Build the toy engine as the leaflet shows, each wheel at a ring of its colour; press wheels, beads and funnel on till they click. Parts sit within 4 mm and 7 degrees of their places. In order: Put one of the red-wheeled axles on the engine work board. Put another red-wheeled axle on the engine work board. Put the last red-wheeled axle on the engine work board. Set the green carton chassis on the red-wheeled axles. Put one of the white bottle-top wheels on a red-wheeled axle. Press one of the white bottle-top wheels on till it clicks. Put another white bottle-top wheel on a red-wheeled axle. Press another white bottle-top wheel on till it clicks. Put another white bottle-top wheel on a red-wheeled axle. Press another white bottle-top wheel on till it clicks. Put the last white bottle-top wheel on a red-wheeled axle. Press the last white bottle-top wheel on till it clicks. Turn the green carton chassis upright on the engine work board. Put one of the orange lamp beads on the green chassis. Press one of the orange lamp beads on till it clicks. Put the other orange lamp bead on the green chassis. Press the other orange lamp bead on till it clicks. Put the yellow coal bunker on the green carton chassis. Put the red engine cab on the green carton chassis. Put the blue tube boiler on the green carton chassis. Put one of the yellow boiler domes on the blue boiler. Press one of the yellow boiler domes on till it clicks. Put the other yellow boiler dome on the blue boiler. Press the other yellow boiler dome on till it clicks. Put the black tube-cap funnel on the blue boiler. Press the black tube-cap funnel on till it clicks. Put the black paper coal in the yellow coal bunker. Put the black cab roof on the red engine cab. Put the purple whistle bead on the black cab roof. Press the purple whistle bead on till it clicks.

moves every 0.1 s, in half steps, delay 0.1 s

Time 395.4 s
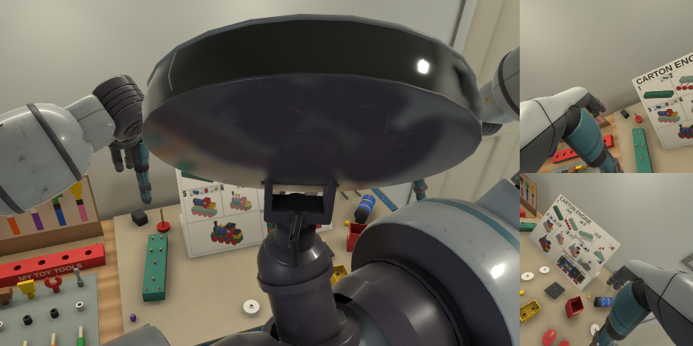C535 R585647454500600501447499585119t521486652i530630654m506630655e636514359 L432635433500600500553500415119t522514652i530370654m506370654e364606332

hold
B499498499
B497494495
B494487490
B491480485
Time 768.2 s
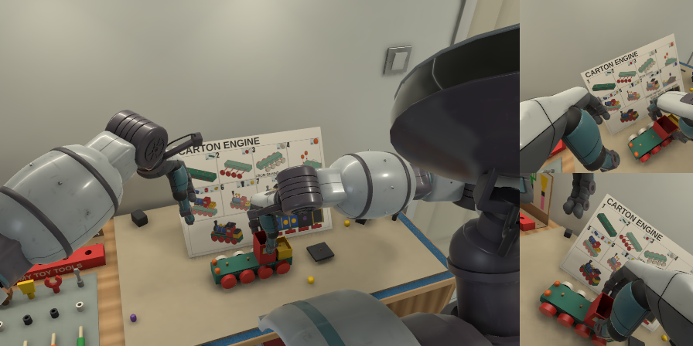C535 R505680439498600501466498594058t522517653i534596655m509596655e627639440 L460651429527596490522483404068t521487653i534398655m509398654e396617309

hold
hold
hold
R500492500
R500484500
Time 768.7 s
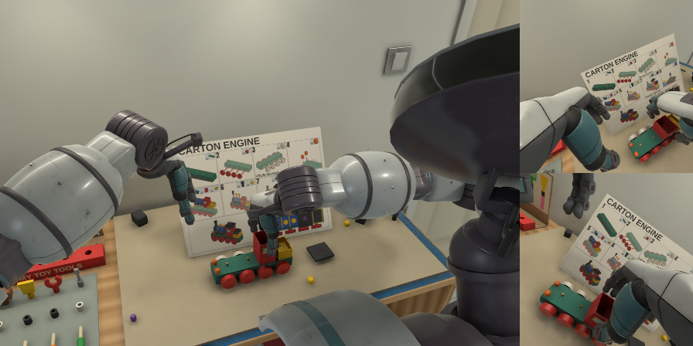C535 R505680439498600501466499594068t521513653i534602655m509602655e627638440 L460651429527596490522483404068t521487653i534398655m509398654e396617309

R504468502500498500500
R508456507500494500500e511470507
R523448517500492500500e531462506
R539450528499488498500e554464502
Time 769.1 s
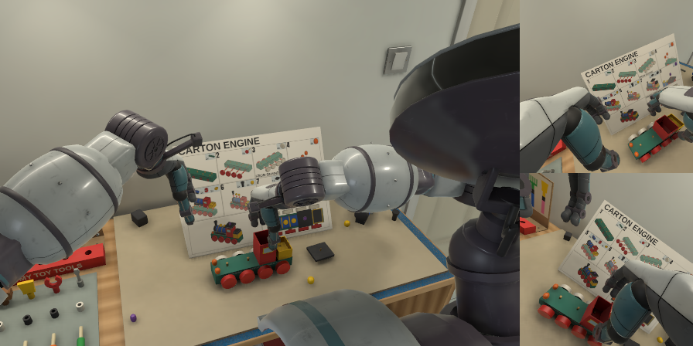C535 R506674439498600501464498593068t521513653i534602655m509602655e628635441 L460651429527596490522483404068t521487653i534398655m509398654e396617309

R559456543499486498500e579466494
R575466552498482501500e601472484
R586472559498482501500e617472475
R592478565498482501500
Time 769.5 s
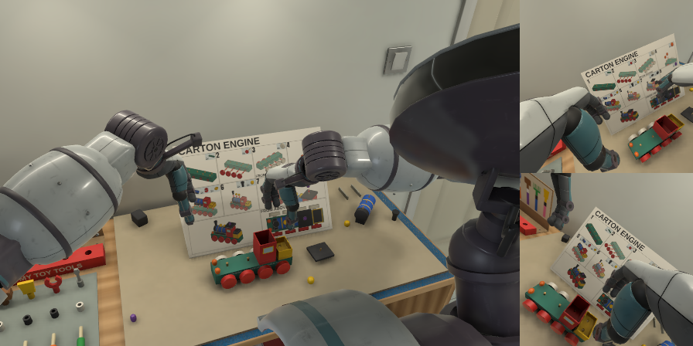C535 R519664449499600501453499588068t521513653i534602655m509602655e649627438 L460651429528596490522483404068t521487653i534398655m509398654e396617309

R593480567500482500500
R593484567500482500500
R592482565498482501500e599476455
R592480565498482501500e587474455
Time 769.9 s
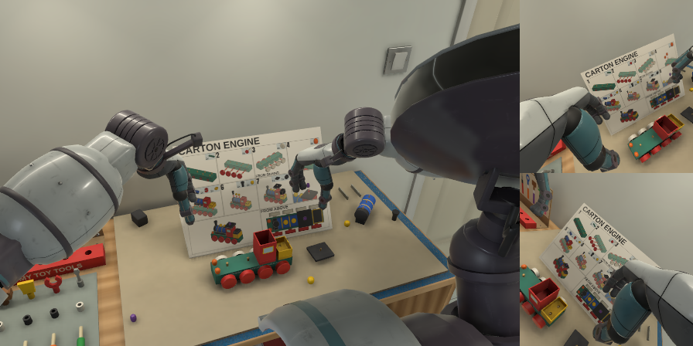C535 R537660461499600501443499582068t521513653i534602655m509602655e666624432 L460651429528596490522483404068t521487653i534398655m509398654e396617309

R593480567500482500500e580476455
R592482565500482500500e571480455
R593482567500482500500e563482457
R590482566500482500500e553486460
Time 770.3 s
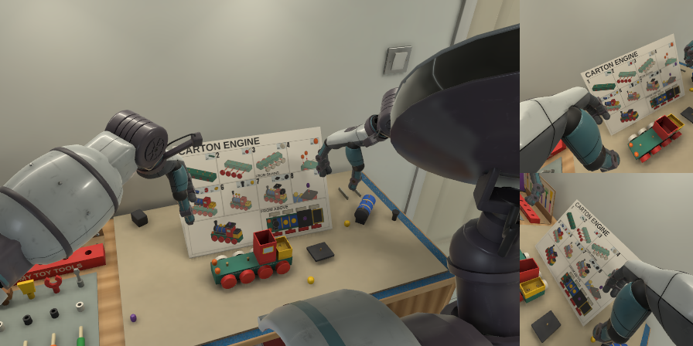C535 R559656476500600500431499572068t521513653i534602655m509602655e687618420 L460651429527596490522483404068t521487653i534398655m509398654e396616309

R586492562500482500500e543490466
R577502555500484500500e536496470
R561526543500484500500e525504479
R545548534500482500500e518512483
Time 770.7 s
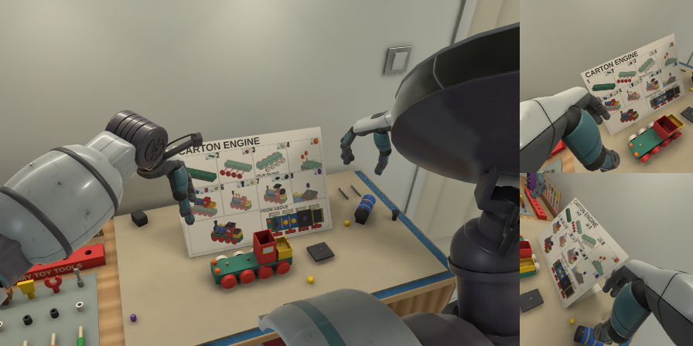C535 R575655487500600500423500564068t521513653i534602655m509602655e693617415 L460651429527596490522483404068t521487653i534398655m509398654e396616309

R527578519500482500500e509522488
R514592508500484500500e502524495
R505596502499486498500
R500582500500488500500
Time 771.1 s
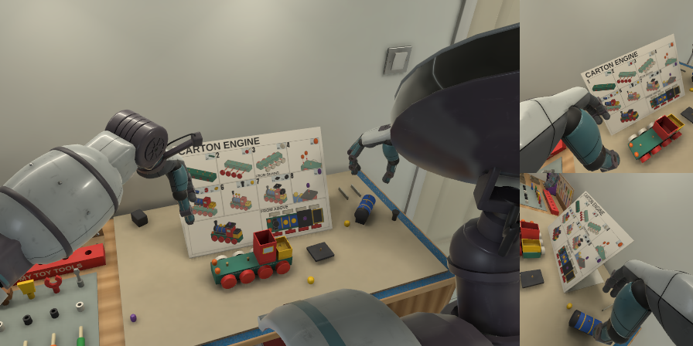C535 R582669492500600500415500553068t521513653i534602655m509602655e695620412 L460651429527596490522483404068t521487653i534398655m509398654e396617309

R498562501500492500500
R499544498500494500500
R499524498
R500510500
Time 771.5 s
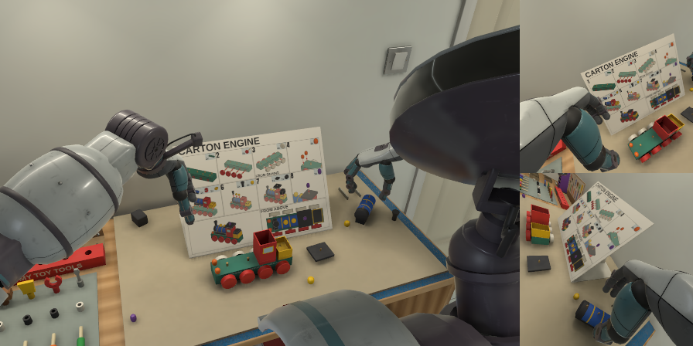C535 R582683492500600499412500547068t521513653i534602655m509602655e694625412 L460651429527596490522483404068t521487653i534398655m509398654e396617309

hold
hold
hold
R501506497t500504500i500496500m500496500
R502514496500502500500t500506500i500498500m500498500
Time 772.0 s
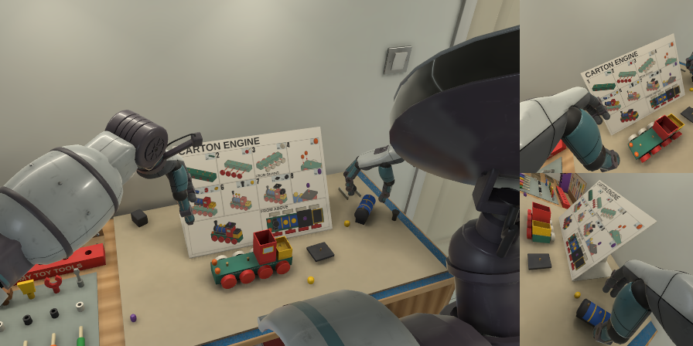C535 R582684492500600500412500547068t521513653i534602655m509602655e694626412 L460651429527596490522483404068t521487653i534398655m509398654e396617309

R504522495t500503500i500499500
R503528498501502502500t500501500i500499500m500499500
R502532499t500504499i500497500m500497499
R502534499t500501500i500499500m500498500
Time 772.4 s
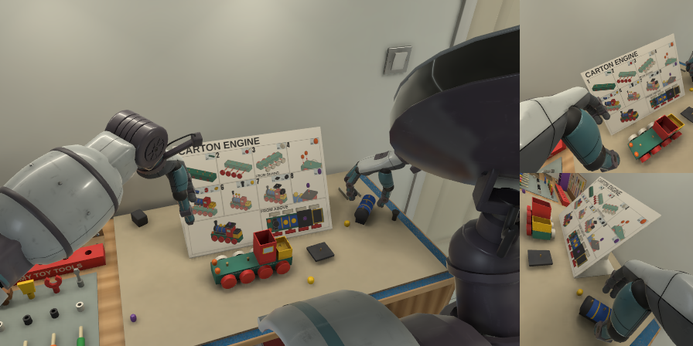C535 R583690491499600500412500548060t521518653i534599655m509599655e695628411 L460651429527596490522483404068t521487653i534398655m509398654e396617309

R500530500m500499500
R500526500t500498500
R499518498
R499510498e498496501
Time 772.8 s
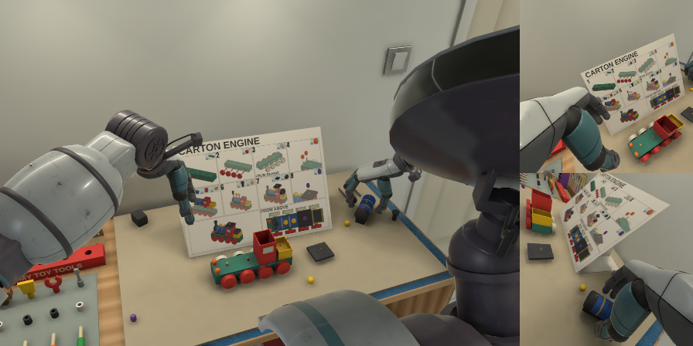C535 R583695491499600500412500548059t521518653i534598655m509598655e695629411 L460651429527596490522483404068t521487653i534398655m509398654e396617309

R500504500
hold
hold
hold
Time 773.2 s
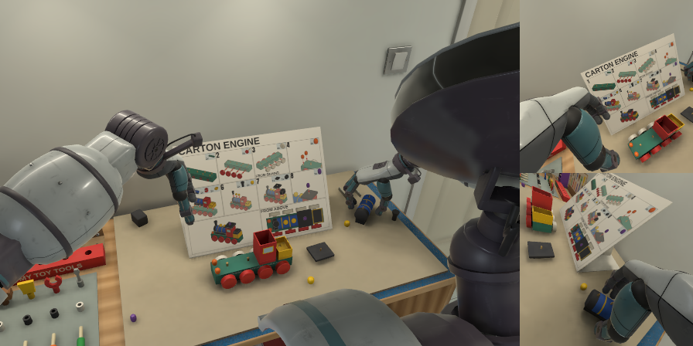C535 R582696491499600500412500548060t521518653i534598655m509598655e694629411 L460651429527596490522483404068t521487653i534398655m509398654e396616309

Rt500502500i500498500m500498500
Rt500505500i500495500m500495500
Rm500495500
Rt500504500i500495500m500495500
Rt500504500i500495500m500495500
Ri500495500m500495500
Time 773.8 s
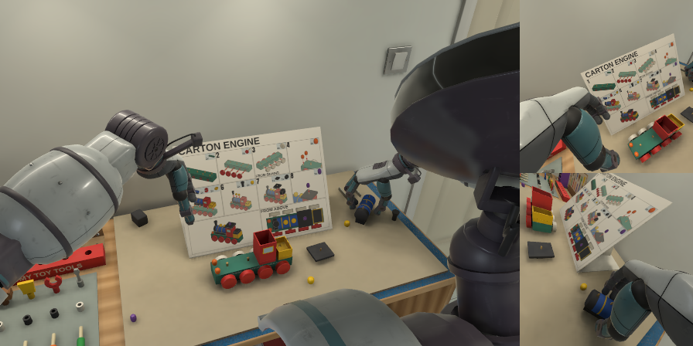C535 R583696491499600500412499548050t522522653i534594655m509593655e694629411 L460651429527596490522483404068t521487653i534398655m509398654e396616309

Rt500503500i500495500m500495500
Rt500503500i500495500m500495500
Rt500504500i500495500m500495500
Rt500504500i500495500m500495500
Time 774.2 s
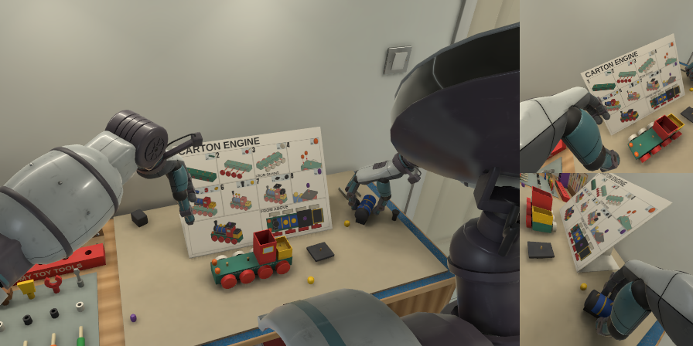C535 R583696491499600500412499548040t522526653i534586655m509586655e694629411 L460651429527596490522483404068t521487653i534398655m509398654e396616309

Rt500499500i500495500m500495500
Rt500502500i500499500m500499500
Rt500507499i500499499m500498499
Rt501511498i499499499
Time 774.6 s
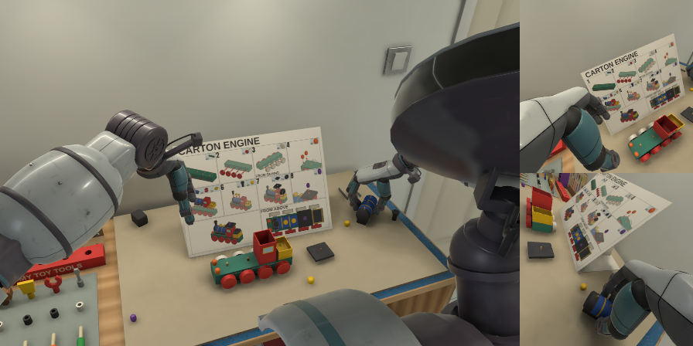C535 R582696491499600500412499548037t522526653i534584655m509583655e694629411 L460651429527596490522483404068t521487653i534398655m509398654e396616309

R500500500t501509498m500497498
R500492500t500509498i499495499m500495498
R500478500500502500500t500508499
R500458500502504499500
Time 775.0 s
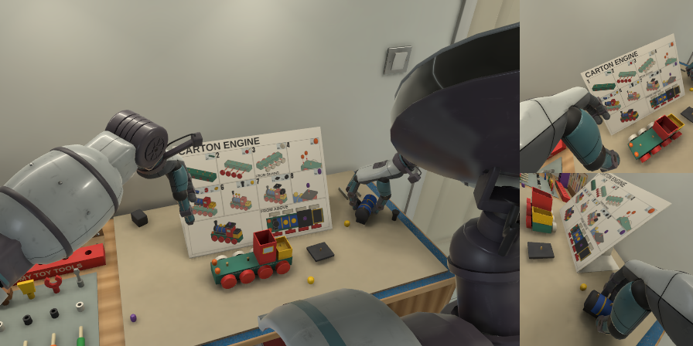C535 R583694491499600500413499548035t522528653i533584654m509584654e695628411 L460651429527596490522483404068t521487653i534398655m509398654e396616309

R499442498500506500500m499495499
R497420499500510500500
R496406498499512498500
R486406492499514498500e501470506
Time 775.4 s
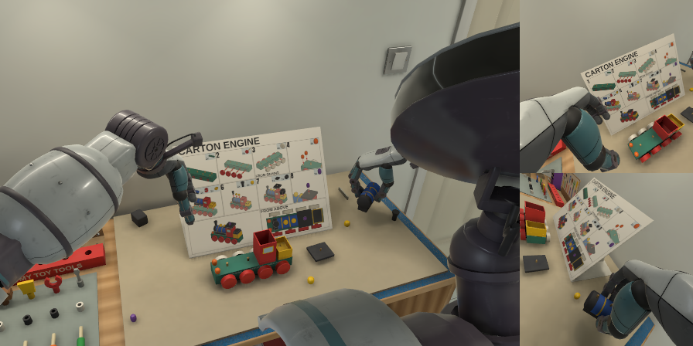C535 R582678491500600500416500554035t522528653i533584654m509583655e696624411 L460651429527596490522483404068t521487653i534398655m509398654e396616309

R471418482500516500500e494470513
R453436469500516500500
R435452459500516500500
R420468449500516500500
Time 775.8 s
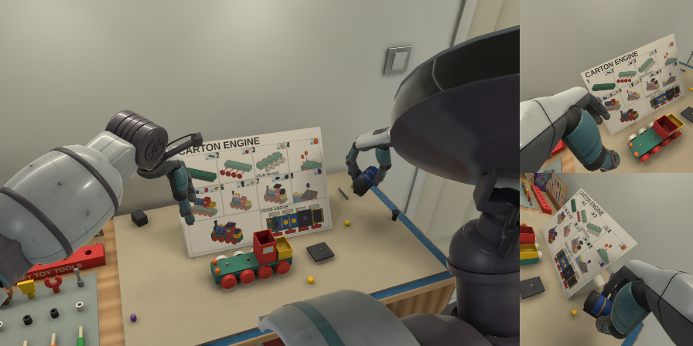C535 R575665486500600500422499563035t522528653i533584654m509583655e695620413 L460651429527596489522483404068t521487653i534398655m509398654e396617310

R409482441499516498500
R405486439499516498500e442506544
R403486438500516500500e434504546 L498500501
R404488437500514500500e430506547
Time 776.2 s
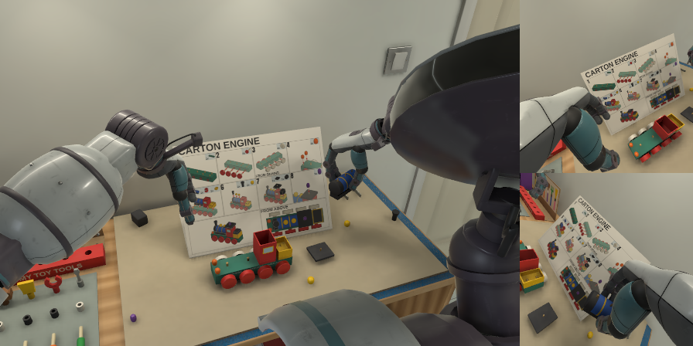C535 R553660473500600500431500573035t522528653i533584654m509583655e682621423 L460651429527596489522483404068t521487653i534398655m509398654e396616310

R404490437500514500500e419508548
R405492439502516499500e410510549
R404494437502516499500e400510547
R403500435499516498500e395510546
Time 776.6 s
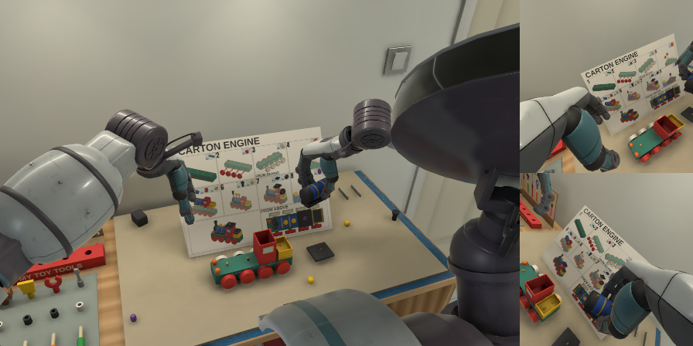C535 R536659461500600501439499579035t522528653i533584654m509583655e668622431 L460651429527596489522483404068t521487653i534398655m509398654e396616309

R403500438500516500500e387508541
R404502437500514500500e382510535
R404504437502514499500e377510531
R405506439502516499500e373508524
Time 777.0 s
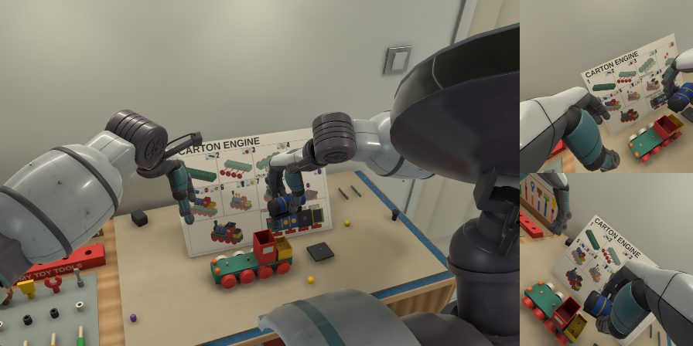C535 R515659448499600500449499586035t522528653i533584654m509583655e645625440 L460651429527596489522483404068t521487653i534398655m509398654e396616310

R406506440500516500500e371508516
R416516444500516500500e382512507
R428528451502514499500e399520500
R445536464502512499500e424522495
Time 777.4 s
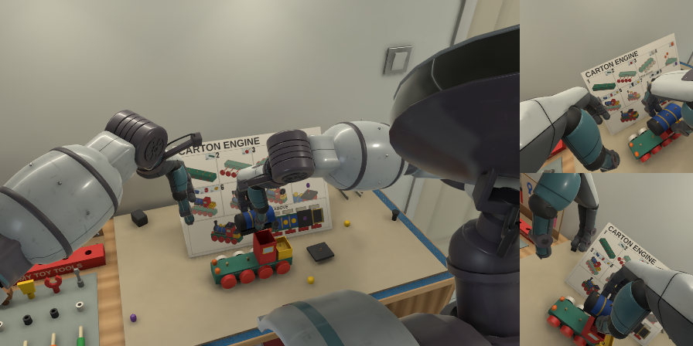C535 R494662435500600501460499592035t522528653i533584654m509583655e614628443 L459651429527596489522483404068t521487653i534398655m509398654e396617310

R463540475500510500500e448524493
R481538488e474522494
R494534494501504502500e493518495
R500522500
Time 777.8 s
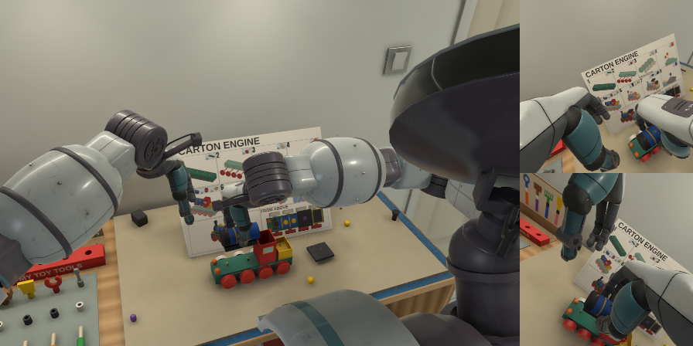C535 R489670431500600501465499594035t522528653i533584654m509583655e607632442 L460651429527596489522483404068t521487653i534398655m509398654e396617310

R500508500
hold
R500500500
hold
hold
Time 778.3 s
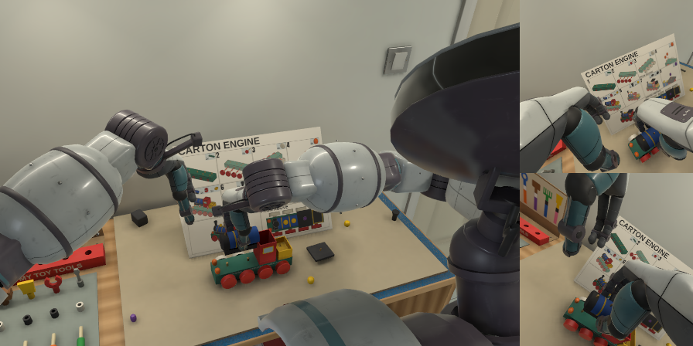C535 R489672431499600501466499594035t522528653i533584654m509583655e607633442 L460651429527596490522483404068t521487653i534398655m509398654e396616309

R494502506497498499500
R491504512496498500500
R492510509 L500500500
R498516504
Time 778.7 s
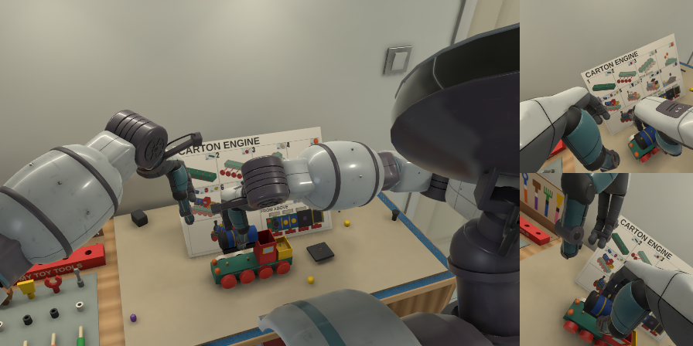C535 R488672433499600499465500594035t522528653i533584654m509583655e607633442 L460651429527596490522483404068t521487653i534398655m509398654e396616309

R500524500
R502532499
R502538499
R500536500
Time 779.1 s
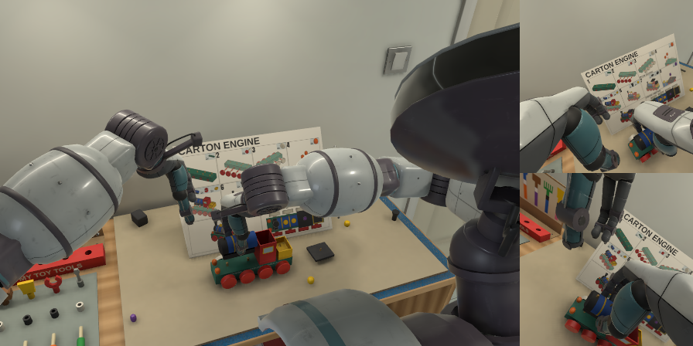C535 R488678433499600499465501594035t522528653i533584654m509583655e607636441 L460651429527596490522483404068t521487653i534398655m509398654e396616309

R500526500e503508498
R500516500
hold
hold
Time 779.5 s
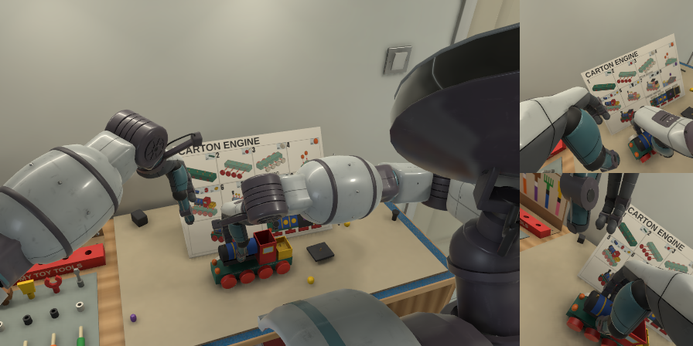C535 R488683433499600499465500594035t522528653i533584654m509583655e608639441 L460651429527596490522483404068t521487653i534398655m509398654e396616309

hold
hold
R500502500501500502500t499509499
R500504500
R500508500
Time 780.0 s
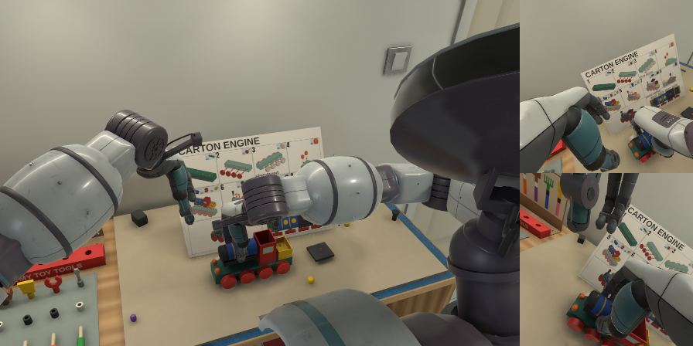C535 R488683433499600500465500594035t521528653i533584654m509583655e608639440 L460651429527596490522483404068t521487653i534398655m509398654e396616309

R498508501
R500510500
R500510500
R500510500
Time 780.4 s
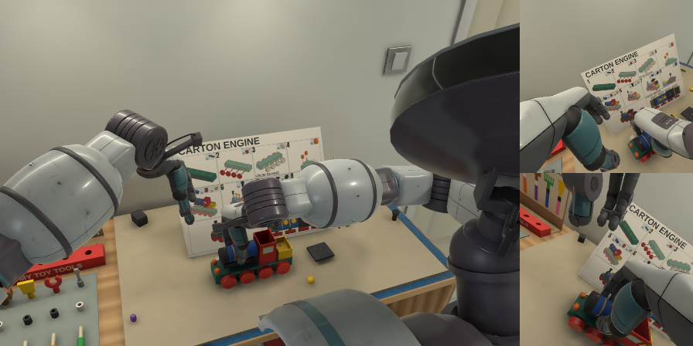C535 R488685433499600500465500594035t521528654i533583654m509583655e608640440 L460651429527596490522483404068t521487653i534398655m509398654e396616309

R500506500
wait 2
Li500499500
Lt500502501i498495501m499505498
Lt500511501i495486501m498522487
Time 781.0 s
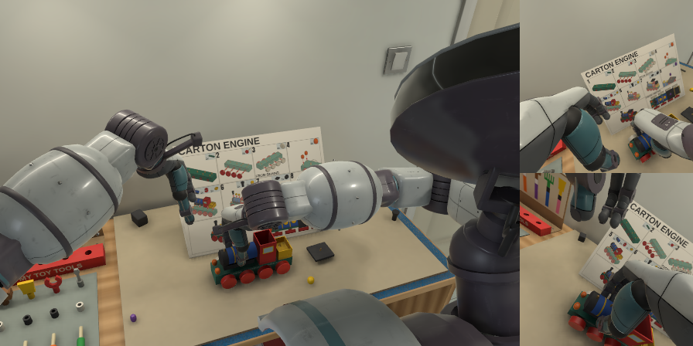C535 R488686433499600500465500594035t521528654i533583654m509583655e609641440 L460651429527596490522483404069t521487654i534397655m509399654e396616309

Lt500520500i493478500m498539467
Rt501509498i500497500 Lt500523498i492480498m500540452
Lt500517498i492487497m501524454
hold
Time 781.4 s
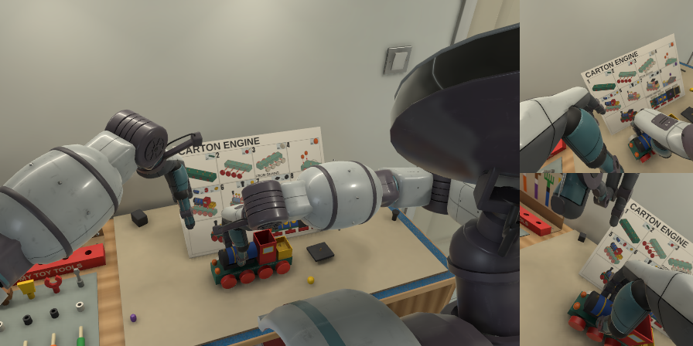C535 R488686433499600500465500594035t521528653i533584655m509583655e609641440 L460651429527596490522483404081t521509653i526374654m508442613e396616309

hold
Lm500501496
Rt501507499i500497499m500497499 Lt501499501i500502501
Rt500502500i500499500m500499500 Lt501495501i500505501
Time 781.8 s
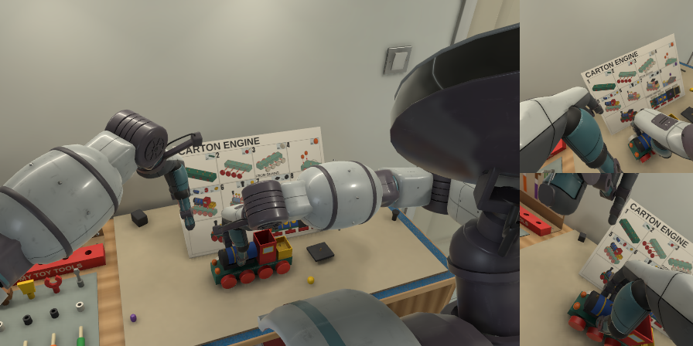C535 R488686433499600500465500594035t521528653i534584655m509583655e609641440 L460651429527596490522483404084t521514652i522372653m508446593e396616309

Rt500499500i500501500m500501500 Lt500492501i500508501
Lt500489501i500510500
Rt500499500i500501500m500501500 Lt500488501i500510500
Ri500501500m500501500 Li500510500
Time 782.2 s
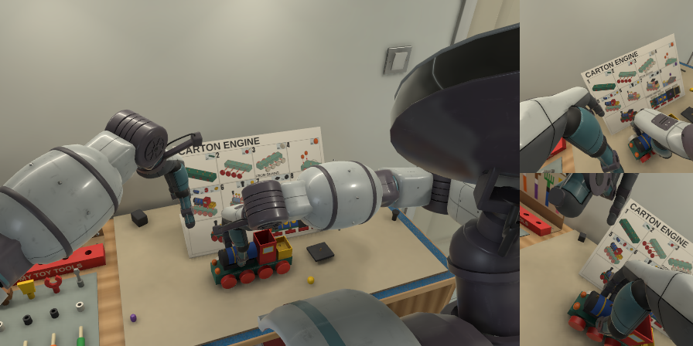C535 R488686433499600500465500594038t521526653i534585655m509585655e609641440 L460651429527596490522483404067t522503654i522384654m508446593e396616309

Rt500497500i500503500m500503500 Li500510500
Rt500494500i500508500m500508500 Lt499499498i499511497
Rt500492500i500510500m500511500 Lt499496499i500511491
Rt500492500i500510500m500510500 Lt500492500i502510486
